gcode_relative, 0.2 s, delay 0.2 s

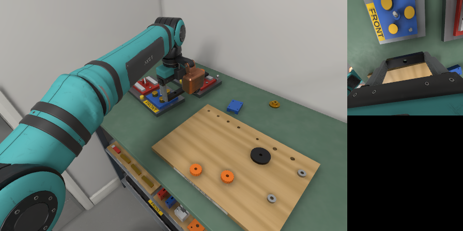R 692 398 104, 0 0 -100, 99 10 0, 88. Camera 359 -126 560, 38 63 -68, 81 -58 -8

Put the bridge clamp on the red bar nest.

G91 G1 X-3.2 Y46.3 Z1.7 A-0.5 B-0.1 C-0.8 S77.7
